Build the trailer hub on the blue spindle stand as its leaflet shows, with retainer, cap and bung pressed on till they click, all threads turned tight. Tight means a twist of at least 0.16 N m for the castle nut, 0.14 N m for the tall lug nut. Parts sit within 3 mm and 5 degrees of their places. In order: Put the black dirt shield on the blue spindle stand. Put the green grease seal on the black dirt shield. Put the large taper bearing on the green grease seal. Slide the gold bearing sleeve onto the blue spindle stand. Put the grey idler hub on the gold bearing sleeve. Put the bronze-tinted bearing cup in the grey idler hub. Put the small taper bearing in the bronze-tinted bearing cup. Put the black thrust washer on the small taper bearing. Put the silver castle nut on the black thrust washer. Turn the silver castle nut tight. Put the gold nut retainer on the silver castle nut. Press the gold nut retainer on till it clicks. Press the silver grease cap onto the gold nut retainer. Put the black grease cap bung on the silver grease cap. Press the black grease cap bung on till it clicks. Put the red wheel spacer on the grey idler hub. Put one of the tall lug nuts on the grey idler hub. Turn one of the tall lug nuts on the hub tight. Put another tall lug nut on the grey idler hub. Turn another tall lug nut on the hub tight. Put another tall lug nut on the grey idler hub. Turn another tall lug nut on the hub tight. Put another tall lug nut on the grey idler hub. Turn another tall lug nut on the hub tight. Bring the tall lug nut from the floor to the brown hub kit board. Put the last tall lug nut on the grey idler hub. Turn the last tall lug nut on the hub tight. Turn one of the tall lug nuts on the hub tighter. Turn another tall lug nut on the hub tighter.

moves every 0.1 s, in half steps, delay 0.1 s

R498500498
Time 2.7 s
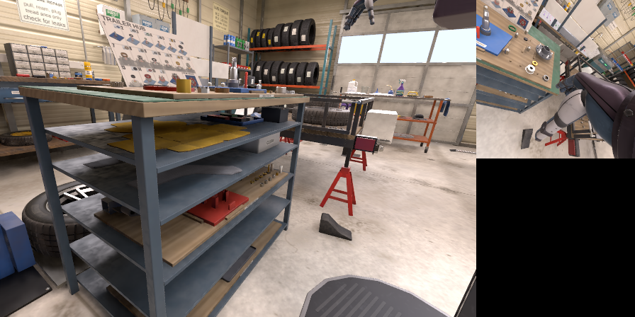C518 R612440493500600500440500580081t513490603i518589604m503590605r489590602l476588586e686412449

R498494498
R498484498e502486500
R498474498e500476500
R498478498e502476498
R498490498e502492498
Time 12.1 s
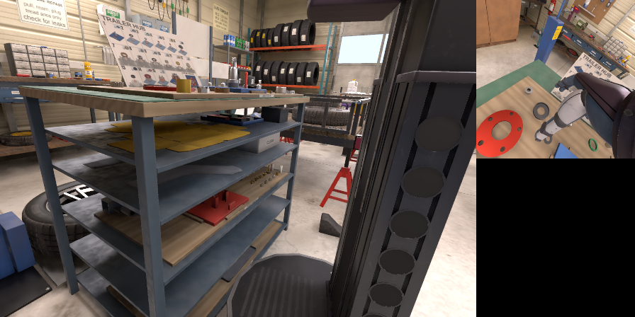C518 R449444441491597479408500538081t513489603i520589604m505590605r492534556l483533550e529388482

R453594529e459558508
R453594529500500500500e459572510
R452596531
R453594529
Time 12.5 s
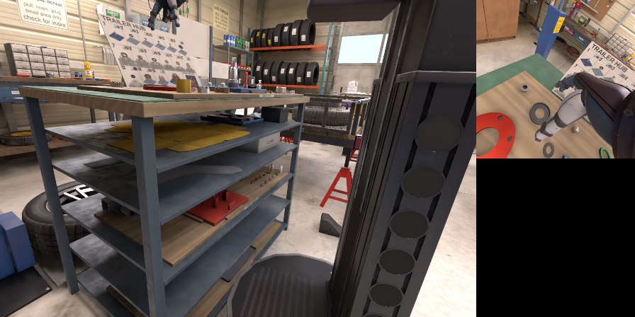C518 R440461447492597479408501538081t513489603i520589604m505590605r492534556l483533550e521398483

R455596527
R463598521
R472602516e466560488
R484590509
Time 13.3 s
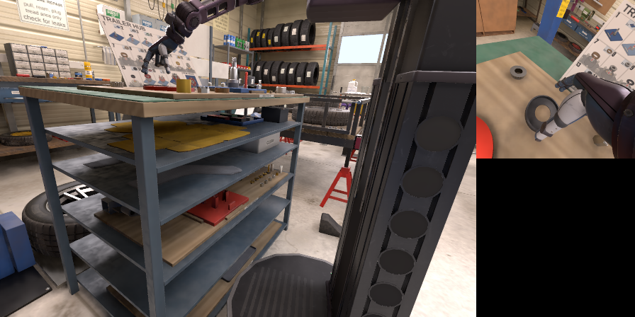C518 R431493453492597479408501538081t513489603i520589604m505590605r492534556l483533550e510419481

hold
R500522498502500500500
R498544498
R498558498
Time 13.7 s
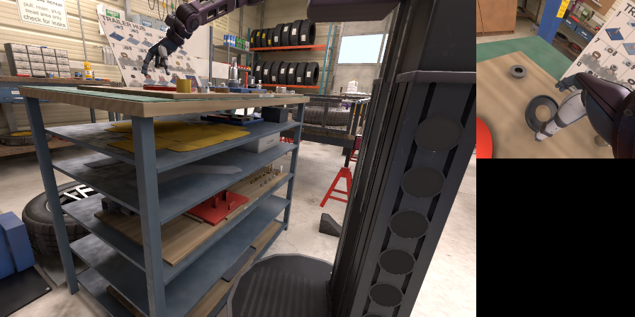C518 R431495453492598479408500538081t513489603i520589604m505590605r492534556l483533550e510420481

R500552498
R502534498
R502514498
hold
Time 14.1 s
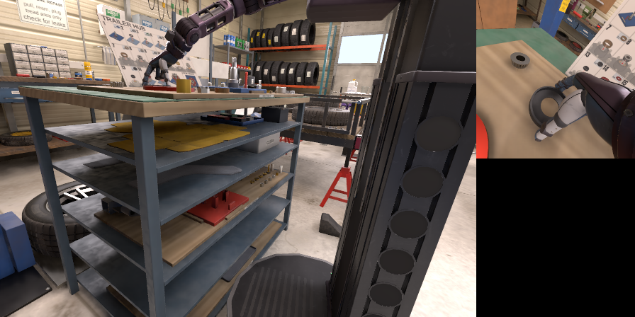C518 R430504453492598480408500538081t513489603i520589604m505589605r492534556l483533550e508427480

Rt500505501i500494501m500495500
Ri500492501
Rt500505501m500495500
Rt500502500i500499500m500494500
Ri500501500
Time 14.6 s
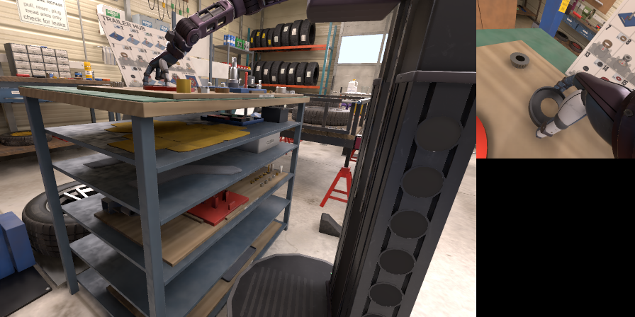C518 R430504453491598480408500538080t513493604i520583605m506587605r492534556l483533550e509427480

Rm500494501
Rm500494501
Rt500507502i500495501m500497501
Rt500514502i500492501m499494500r500500498l500500498
Rt500521502i499490502m499490500
Rr500500497l500500498
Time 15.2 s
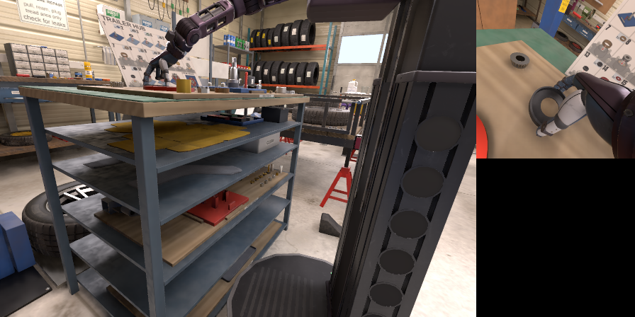C518 R430504453491598480408500538075t513496604i520584605m505584605r492534554l482533548e509427480

Ri499489502l500500498
Rm500489500r500500498
Rr500500498l501500498
hold
Rr500500498l500500498
R502484498e502484502
R506458499500498500500r500500498l500500498e509462506
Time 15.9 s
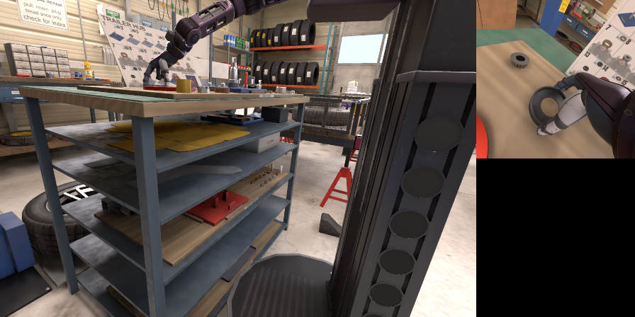C518 R430504453491598480408500538075t513496605i520584605m505584605r492534550l482533545e509427480

R523434509500492500500e531456525
R553428522500482500500e565462549
R578434535500474500500m500490500r500501499l500501499e587466560
R591442542500470500500e603474561
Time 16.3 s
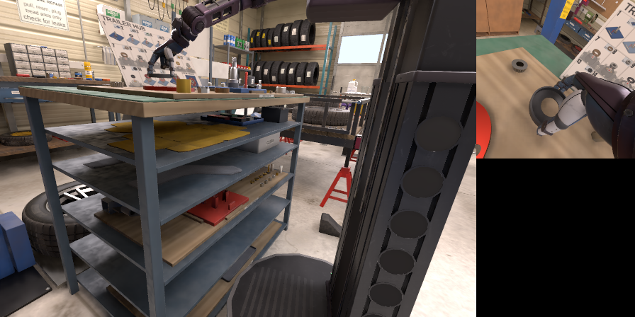C518 R436493456493598479405500532075t512496604i520584605m505584605r492534549l482533544e514421484

R593448543500468500500e611490557
R595450543500466498500e614500549
R593450543500466498500t501519501r499501499l500501500
R595450543500466498500
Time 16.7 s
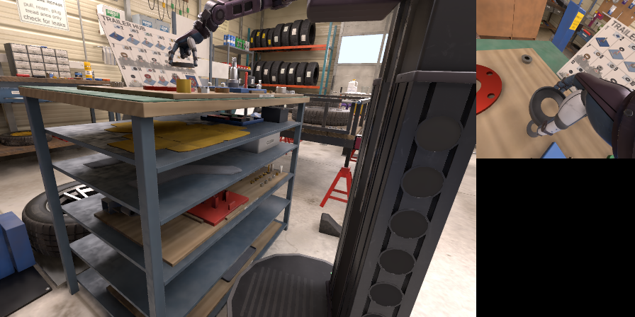C518 R454483465497598478401500512075t512496604i520584605m505584605r492534548l482534543e534418495

R595450543500466500500
R595450543498466500500
R595452543498466498500
R593450543500466498500
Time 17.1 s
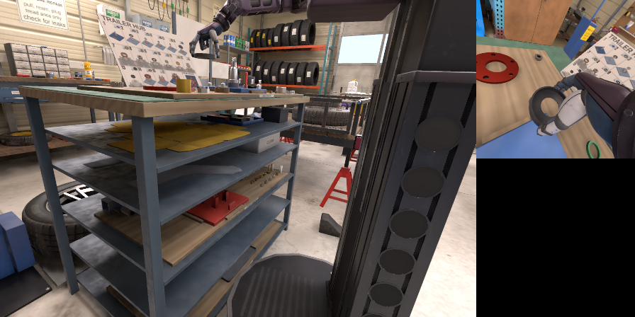C518 R472474473502598478400499490075t513496604i520584605m505584605r491535547l482535543e556419499

R593452543500466498500
R595456543500466500500
R580478536498472500500
R552514524500480498500
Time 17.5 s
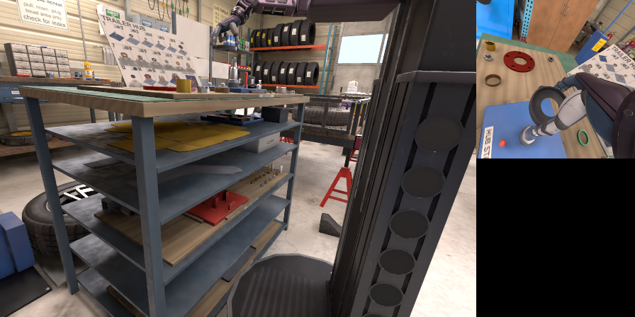C518 R490466481506598479405499469075t513496604i520584605m505584605r491535547l482535543e573424499

R524532511500490498500
R507526504
hold
hold
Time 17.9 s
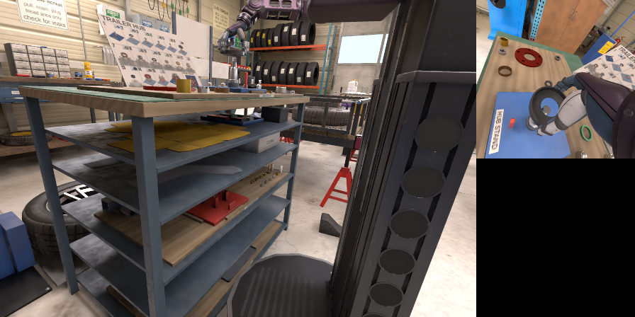C518 R494470484508598480407500463075t513496604i520584605m505584605r491535547l482535543e578427498

hold
R503498497
R505502497500500498500
R505524497
R503550497
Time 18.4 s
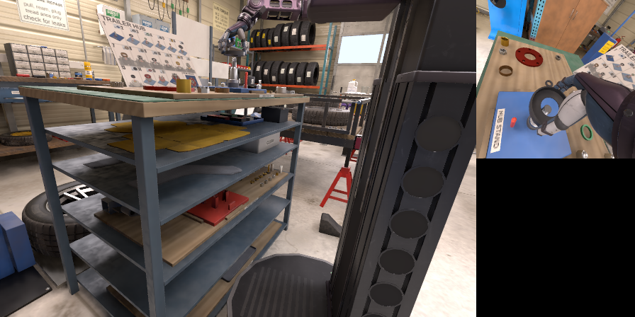C518 R495471484508598480407501463075t513496604i520584605m505584605r491535547l482535543e578427498

R502572498
R500576500498500500500
R500568502487500495500
R498558502477500491500
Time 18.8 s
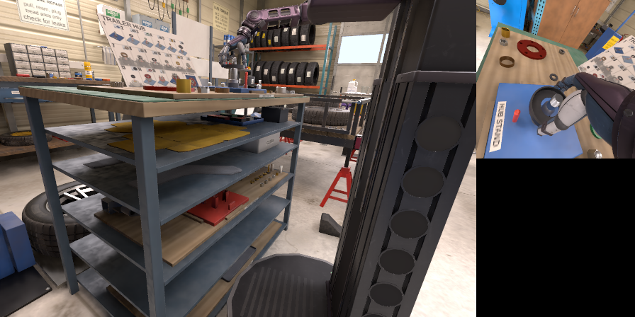C518 R496483484509597479407501463075t513496604i520584605m505584605r491535547l482535543e577427498

R497552503479500491500
R498550502489500496500t501514501i499492501m500492500r500501500
R500534500t500505501i500497501m500497501
R501516496t500499500i500501500m500501500r500499500
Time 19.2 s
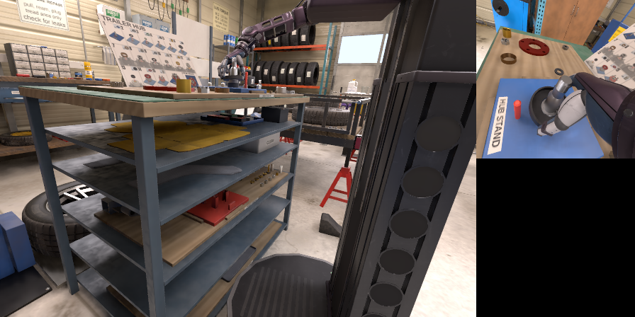C518 R495494484514594467407501463076t513495604i520583605m505583605r491536547l482535543e571428499

Rt500497500i500503500m500503500r500499500
Rt500496500i500505499m500505500
Rt500495499m500505500r500500502l500498502
Rt500497499r500499505l500499502
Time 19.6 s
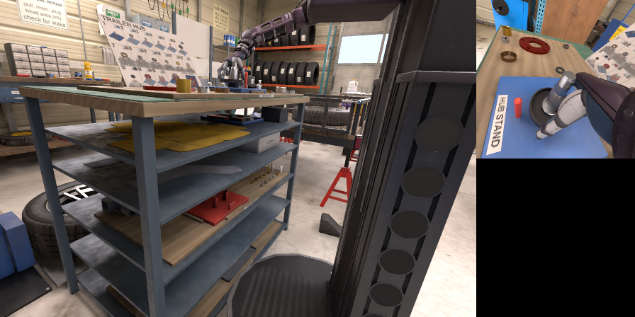C518 R495495484513594468407501463081t512491604i520588605m505588605r491535548l482535543e570428499

Rt500499500m500501500l500499505
R500494498
R500476498r500500502l500500502
R500454498r500500502l500500501
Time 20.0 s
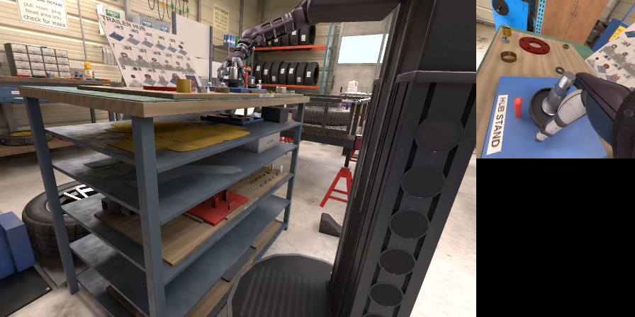C518 R495494484513594468407501463081t512489603i520589604m505590605r491534552l482533548e570428499

R500434498l501500501
R498422498r500500502
R498416498
R498416498l500500501
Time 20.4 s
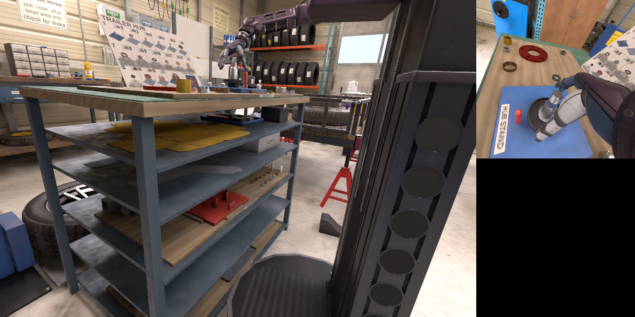C518 R495482484513594468407500463081t512489603i520589604m505590605r492534555l482533549e574427499

R500428498
R498442498
R498466498498500500500l500499501
R498486498
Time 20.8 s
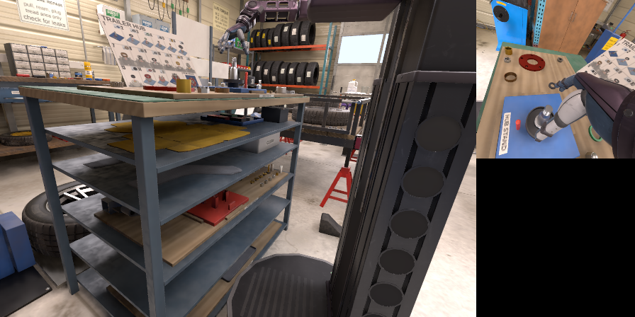C518 R495469484513594468407500463081t512489603i520589604m505590605r492534555l482533550e575426499

hold
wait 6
Ri499500500m500499500
Ri497500500m499487500
Ri495500500m499460488
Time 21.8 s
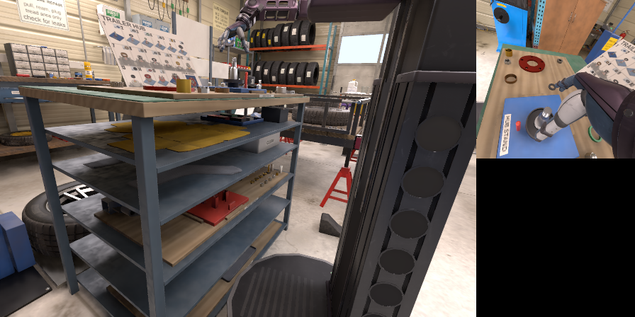C518 R495468484513593467407500463081t512489603i520589604m505590605r492534555l482533551e575426499

Ri494500500m499454471
Rm501466461
Rm500485471
Rm501496489
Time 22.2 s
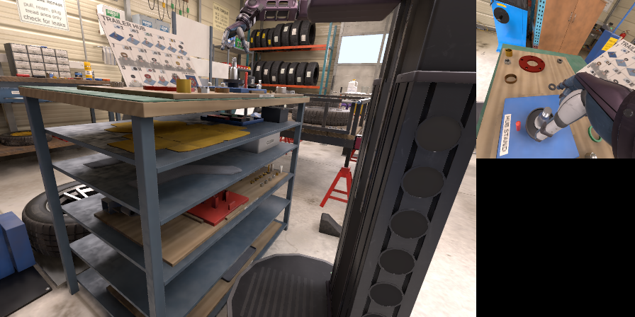C518 R495468484513593467407500463063t512489603i514588604m504541577r492534555l482533551e575426499

Rm500499495
hold
R492504507500506500500t500512501i499488501
R481514522500514500500
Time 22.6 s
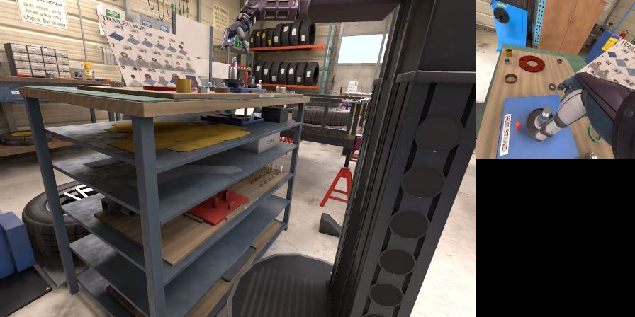C518 R495468484513593467407500463060t512489603i513588604m505537563r492534555l482533551e575426499

R466526542498524500500t500507500i500495500
R455536556498532500500t500505500i500498500
R449540565498536500500t501511500i501490500m500500499r500500499l501500499
R449540567498538500500t500502500i500498500r500500501
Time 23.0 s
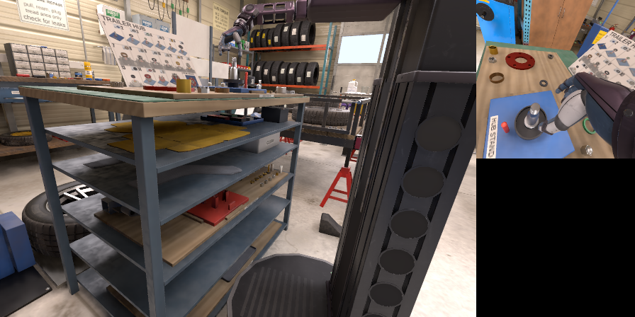C518 R490472491509593464403500476044t513501604i513578605m505537563r492534555l482533551e572425499

R449540567498538500500t500499500r500500501
R449540565498538502500e451498502
R447542566498540502500m500500501e447502499
R447542566498540502500e445506500
